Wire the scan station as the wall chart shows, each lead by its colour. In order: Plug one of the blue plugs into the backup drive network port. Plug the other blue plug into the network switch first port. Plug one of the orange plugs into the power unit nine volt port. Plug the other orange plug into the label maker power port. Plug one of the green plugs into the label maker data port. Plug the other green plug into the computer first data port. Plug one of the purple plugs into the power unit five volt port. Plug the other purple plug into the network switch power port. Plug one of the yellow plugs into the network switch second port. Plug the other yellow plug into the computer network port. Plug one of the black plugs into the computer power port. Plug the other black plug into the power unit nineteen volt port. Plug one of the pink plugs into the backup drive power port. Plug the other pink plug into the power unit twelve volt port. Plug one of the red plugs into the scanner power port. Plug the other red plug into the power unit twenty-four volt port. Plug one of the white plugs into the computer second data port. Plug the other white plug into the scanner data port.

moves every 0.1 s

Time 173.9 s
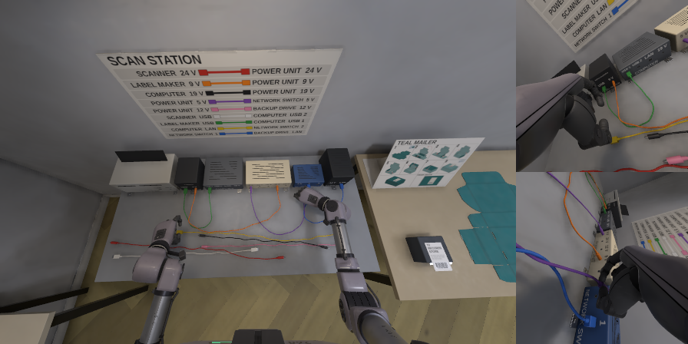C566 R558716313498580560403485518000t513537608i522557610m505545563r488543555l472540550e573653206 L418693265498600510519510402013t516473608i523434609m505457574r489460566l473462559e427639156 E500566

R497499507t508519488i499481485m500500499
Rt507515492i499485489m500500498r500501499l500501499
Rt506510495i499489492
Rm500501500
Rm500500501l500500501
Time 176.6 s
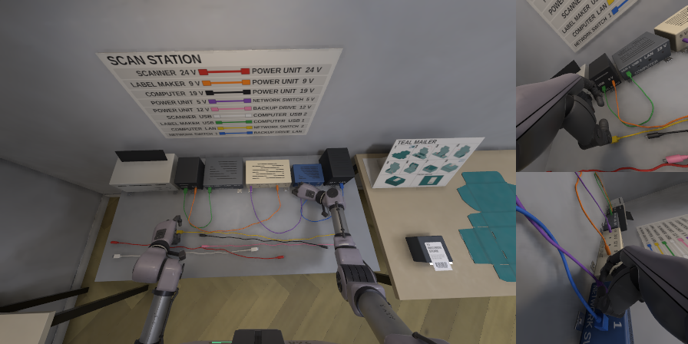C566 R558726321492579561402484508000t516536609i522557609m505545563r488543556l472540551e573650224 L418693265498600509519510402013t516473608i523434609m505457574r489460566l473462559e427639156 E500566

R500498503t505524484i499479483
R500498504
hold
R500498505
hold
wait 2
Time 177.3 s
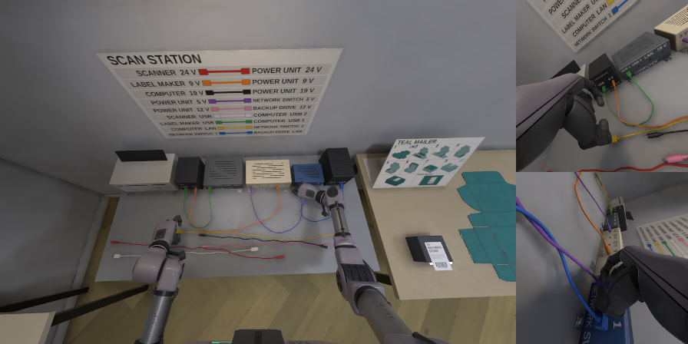C566 R558726321492579561402484508000t516536609i522557609m505545563r488543556l472540551e573650224 L418693265498600509519510402013t516473608i523434609m505457574r489460566l473462559e427639156 E500566

R499496511
R499495517
R499494518
R499495516
R500496512
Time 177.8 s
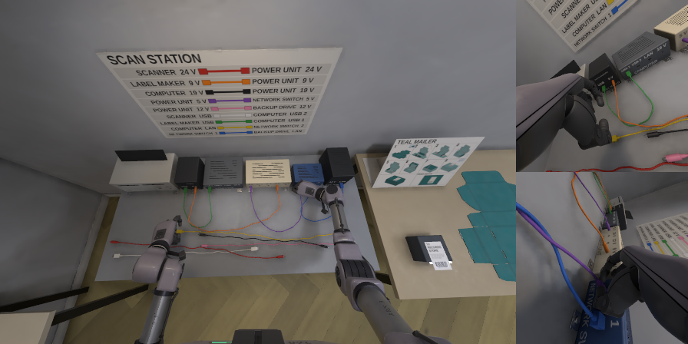C566 R558725324492579560402484508001t518536608i522557608m505545563r488543556l472540551e573649227 L418693264498600509519510402013t516473608i523434609m505457574r489460566l473462559e427639156 E500566

Rt502524484i498479485
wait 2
R500498508
R500499504
R501500501
R501501498t502519489i499484489
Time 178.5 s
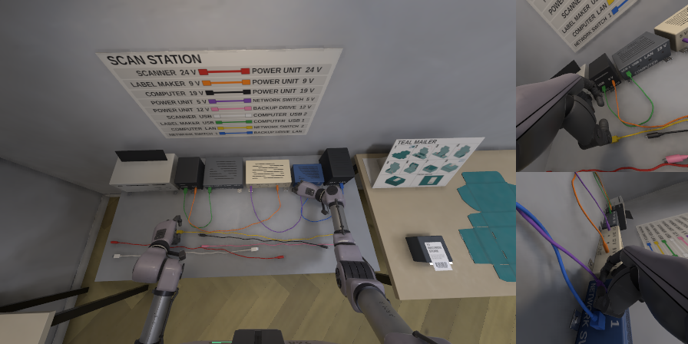C566 R558725323492579561402484508000t517536608i522557609m505545563r488543556l472540551e573650226 L418693265498600509519510402013t516473608i523434609m505457574r489460566l473462559e427639156 E500566

R501502499t501507497i500494497
Rt501499500i500500499
R500501500
Rt501498500i500501500
Rt500498500i500501500
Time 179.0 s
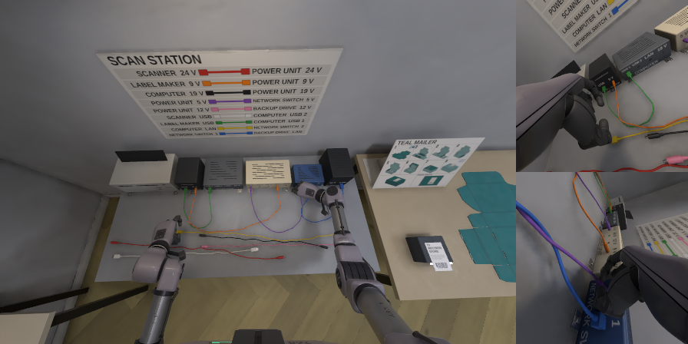C566 R558726323492579561402484508001t517535608i522558608m505545563r488543556l472540551e573650226 L418693265498600510519510402013t516473608i523434609m505457574r489460566l473462559e427639156 E500566

R500499500t500497500i500502500
R501492497
R501483492t500497501
R501475484
R500470478t499499500m500499505r500498504l500498504
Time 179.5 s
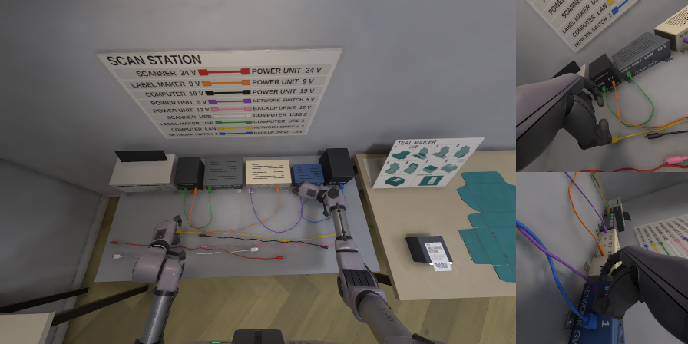C566 R558720320492579561402484508005t517532609i522560609m505545563r488543556l472540551e574651219 L418693265498600510519510402013t516473608i523434609m505457574r489460566l473462559e427639156 E500566

R500474477t499500500i500500501m500498507r500499505l500499504
R501482481i500501501m500498508r500500506l500499505
R500491490t499500500m500500506r500499506l500499505
R500497496
Rm500500502r500499503l500499503
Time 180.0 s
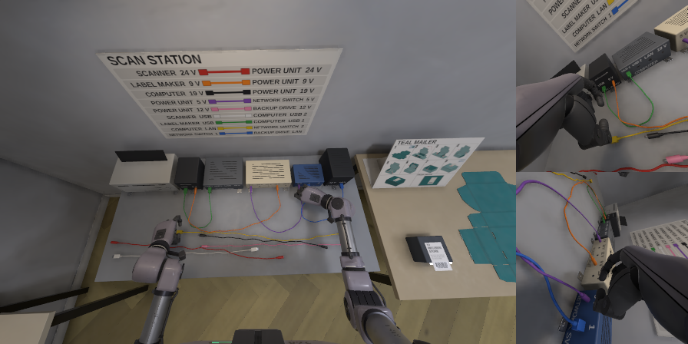C566 R558711312492579561402484508005t516532609i522561609m505544573r489541564l473538558e577652207 L418693265498600509519510402013t516473608i523434609m505457574r489460566l473462559e427639156 E500566

hold
Rm500500501r500500501
hold
hold
R504500497498504497500t500497500i500504500 L490506500500500501500
R508500494495508495500t500494500i501506500 L480512501500500503500
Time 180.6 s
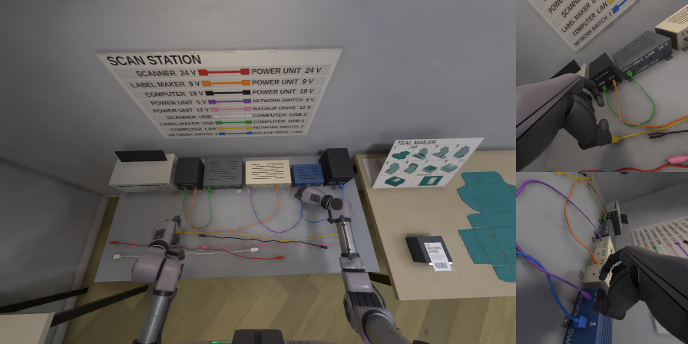C566 R560712311496580560402487511008t516530608i522563609m505544574r489540566l473537559e576652206 L415695265497600510519510402013t516473608i523434609m505457574r489460566l473462559e425639156 E500566

R510501489491513493500t500495500 L468521501499500508500
R513501486489517492500 L463527502499499513500
R518501483487522491500 L468531503498498520500
R520502482487525491500 L479530502497498526500
R523501481487527492500 L494527502496498529500
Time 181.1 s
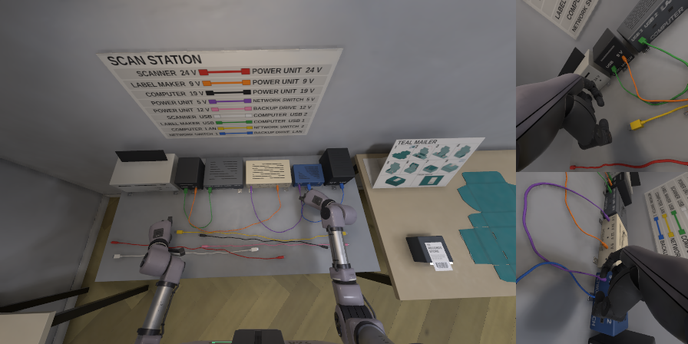C566 R569713303524589539411505545013t515526608i523567610m505544574r489540566l473537559e569654198 L400708266466594505518512402013t516473608i523434609m505457574r489460566l473462559e423641161 E500566

R523501480488528493500 L504523502496498529500
R523501479490529493500 L509521502497498526500
R523502479492529493500 L508521502498498522500
R523502478495529493500 L505521502499499516500
R524502477498529492500 L504519501499500509500
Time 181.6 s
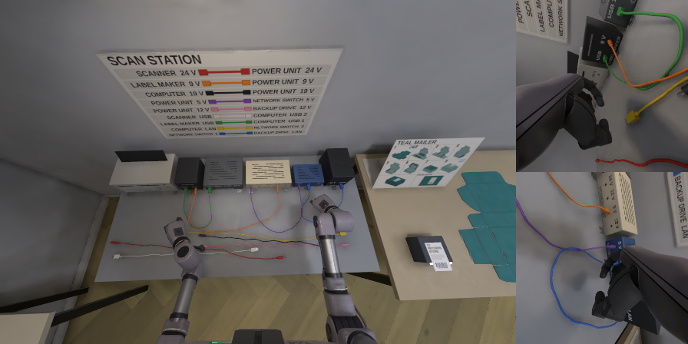C566 R580713292544589510440520578014t515526608i523567610m505544574r489540566l473537559e562654192 L401717267435576500517514402013t516473608i523434609m505457574r489460566l473462559e439648170 E500566

R525503475501529490500 L501512500500500504500
R525503474504529489500 L500504500500500501500
R527502473507528488500
R531502471510527489500
R533502469514524490500
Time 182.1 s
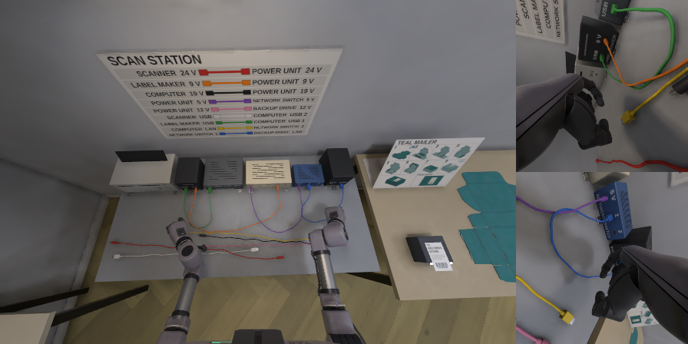C566 R596714277559580491493517598014t515526608i523567610m505544574r489540566l473537559e559652182 L402720267432573500516515402013t516473608i523434609m505457574r489460566l473462559e440649172 E500566

R533503468518520490500
R529506470520515491500
R524510475519510493500
R516514484514506495500
R509516491508504497500
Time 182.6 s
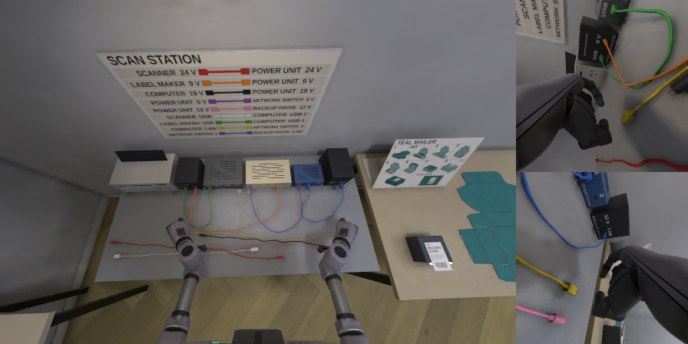C566 R609718265568574499515487598014t515526608i523567610m505544574r489540566l473537559e569648170 L402720267432573500516515402013t516473608i523434609m505457574r489460566l473462559e440649172 E500566

R504512496504502498500
hold
hold
hold
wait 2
R499508499500497501500 L499509499
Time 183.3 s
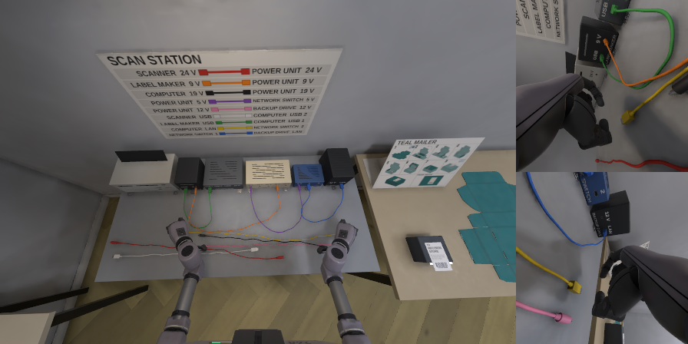C566 R609720264568573500516485598014t515526608i523567610m505544574r489540566l473537559e570648170 L402720267432573500516515402013t516473608i523434609m505457574r489460566l473462559e440649172 E500566

R498516499500495501500 L499517498500501500500
R499522499500493500500 L499524498
R499523500500494500500 L499524498500501500500
R499522499500495501500 L499522499500501500500
R499519499500497501500 L500519499
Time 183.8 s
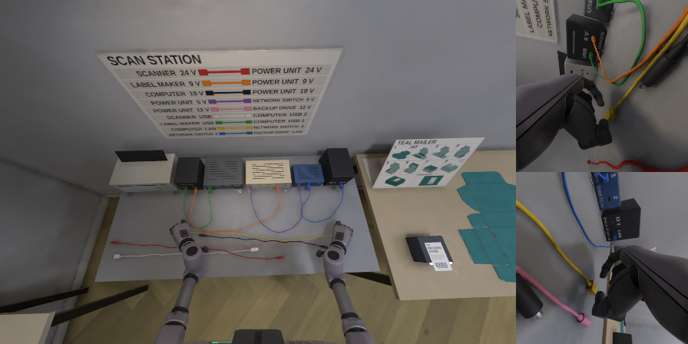C566 R609730264568573507506485599014t515526608i523567610m505544574r489540566l473537559e573648173 L401730266432573501514515402013t516473608i523434609m505457574r489460566l473462559e438651176 E500566

R499513499 L500513500
R500508500 L500509500
R500504501
Lt501501501
Li500499501
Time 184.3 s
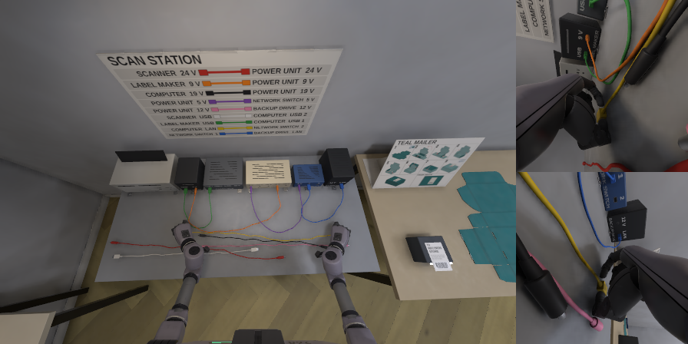C566 R608734264567574507505485599014t515526608i523567610m505544574r489540566l473537559e574649176 L401734266432573501514515402012t515473608i523434609m505457574r489460566l473462559e437651179 E500566

Rt501502500i500498500 Lt501499501i500500501
Rt500506500i499495500 Lt501495501i500504501
Rt500505500
Ri499495500 Li500504500
Ri499495500 Li500505500
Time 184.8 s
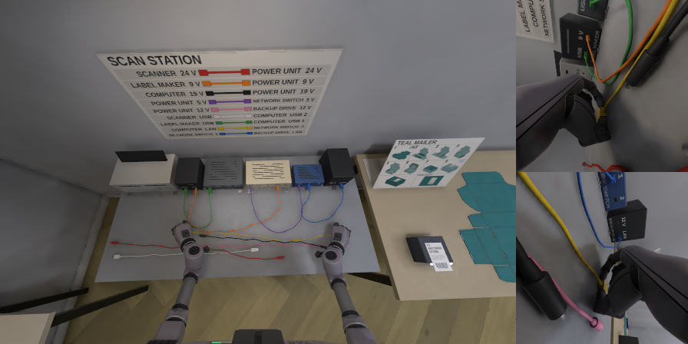C566 R608734264567574508505485599006t515531608i522562610m505544574r489540566l473537559e574649176 L401734267432573502514515402007t515469608i522437609m505457574r489460566l473462559e437651179 E500566

Rt500501500i499495500 Lt500499500
Rt501502498i500496498 Lt500498500i499504501
Rt502512494i499489493m500500497r500500498l500500498 Lt501493497i499507497m500500499r500500499l500500499
Rt504521489i499482487r500500497 Lt503484491i499515491m500500497r500500497l500500497
Rt502515493i499486491m500500497r500500497l500500497 Lt504477486i498521485
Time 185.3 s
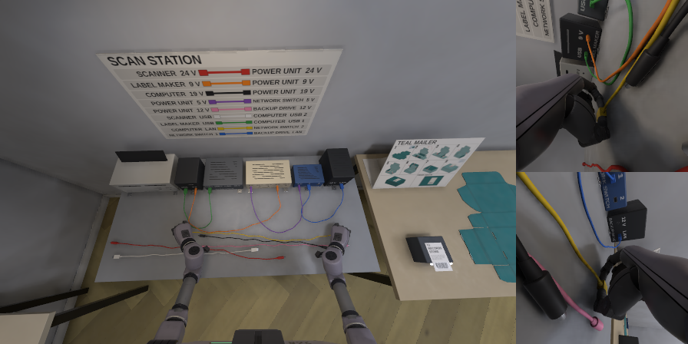C566 R608734264567574507505485599004t515532607i522559609m505544572r489540565l473537558e574649176 L401734267432573502514515402004t515467608i522440609m505457574r489460565l473462559e437651179 E500566

Rt502513495i499488494m500500497r500500497 Lm500500497r500500497l500500498
Rt501511496i499489495m500500497r500500497l500500498 Lt504476486i498523484m500500497r500500497l500500498
Ri499489494m500500497r500500497l500500498 Lm500500497l500500498
Rm500500497r500501497l500500498 Lm500500497r500500497l500500498
hold
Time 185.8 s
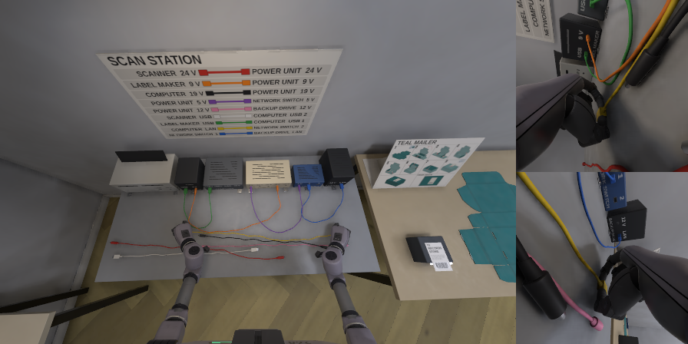C566 R608734264567574508505485599004t515532608i522559610m505544567r488541559l473537555e574649175 L401734267432573502514515402003t515466608i522440609m505456568r489460560l473462554e437651179 E500566

R500499499t502511495m500500497r500501497l500501498 L501501497m500500497r500499497l500499498
R500492500498500500500 L501494497
R500482502497502499500 L503484499498499499500m500500497l500499498
R497473508492505496500m500501498r500501499l500501498 L509473503494496497500t504478487i498522485r500499499l500499498
R495471514486509494500t503514494i499486492 L517468505490494494500t504482490i499518488m500499498r500499499
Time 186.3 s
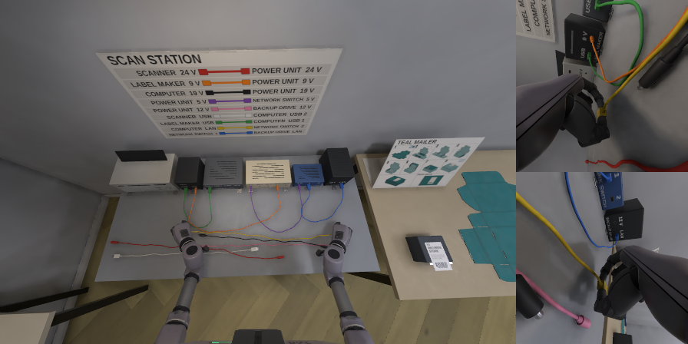C566 R608729265568573504507488599004t515532608i522559610m505544564r488542556l473538553e571649174 L402730266433574499515513402003t515466608i522440609m505456564r488459557l473461552e440650176 E500566

R492474520479512493500t503516492i499484490l500501499 L528473506486496489500t504480488i498520486r500499499l500499499
R491480522475512493500t504519491i499482488l500501500 L535484506483501485500t504477486i498522484m500499499r500499499
R487484526472508497500t504521489i499480486l500501500 L535492505484511485500t505476485i498523483
R486486530473502502500t504523487i498478484 L529496504487520486500
R485490530478492510500t504524486i498477483 L525498501491525488500
